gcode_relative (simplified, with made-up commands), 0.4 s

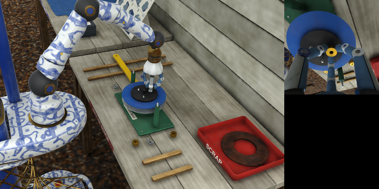R 546 13 136, 0 0 -100, 52 -86 0, 22, tips 0 -19 146, 16 10 145, -18 9 146. Base. Camera -40 -1127 1063, 34 72 -61, 92 -39 6

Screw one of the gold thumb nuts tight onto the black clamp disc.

G91 G1 X-0.5 Y-0.1 Z-0.1 A-0.3 B-0.2 C-50.6 S7.2
M100 (index) 1.0 -0.4 0.8
M100 (middle) 1.1 0.2 0.3
